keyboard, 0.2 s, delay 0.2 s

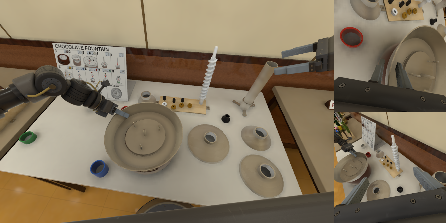R 366 251 401, -66 57 49, 59 0 80, 110. L -196 513 389, 59 80 13, 70 -42 -58, 28. Base. Camera 641, 0 78 62, 100 0 0

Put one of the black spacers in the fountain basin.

R> a26 f19 w10 k1 l2 x44 L> a23 r30 s5 i1
